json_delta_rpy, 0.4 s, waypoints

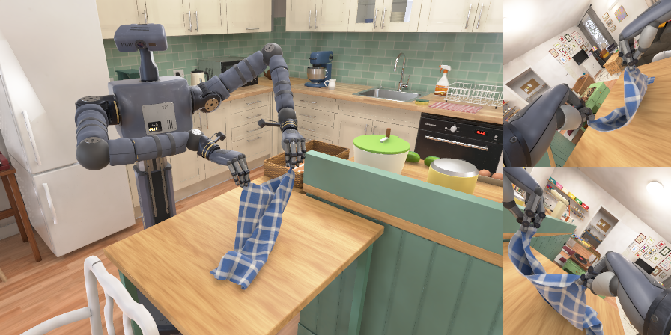R 554 128 212, 46 25 -85, 79 33 52, 0, tips 15 51 123, 25 46 124, 2 52 127, -12 47 122, -27 49 109. L 537 316 221, 42 -23 -88, -77 42 -48, 0, tips 9 -51 121, 20 -41 122, 4 -56 128, -13 -47 121, -28 -49 109. Base. Camera 1395 -362 679, -78 48 -40, 53 85 -2

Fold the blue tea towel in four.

{"right": {"position": {"x": -0.3, "y": 0.5, "z": 2.1}, "rotation": {"roll": 0.1, "pitch": -0.2, "yaw": 0.2}, "thumb": {"thumb_x": 3.3, "thumb_y": 21.7, "thumb_z": -12.7}, "index": {"index_x": -6.1, "index_y": -10.4, "index_z": -4.7}, "middle": {"middle_x": 3.0, "middle_y": -10.3, "middle_z": -5.7}, "ring": {"ring_x": 0.0, "ring_y": 0.5, "ring_z": 0.0}, "little": {"little_x": -0.8, "little_y": 0.8, "little_z": -0.1}}, "left": {"position": {"x": -1.2, "y": 0.9, "z": 1.7}, "rotation": {"roll": 0.0, "pitch": 0.1, "yaw": 0.1}, "thumb": {"thumb_x": 8.8, "thumb_y": -20.8, "thumb_z": -10.6}, "index": {"index_x": -1.4, "index_y": 8.6, "index_z": -4.8}, "middle": {"middle_x": 0.2, "middle_y": 13.9, "middle_z": -6.9}, "ring": {"ring_x": 0.0, "ring_y": -0.4, "ring_z": 0.3}, "little": {"little_x": 0.0, "little_y": -0.7, "little_z": 0.0}}}
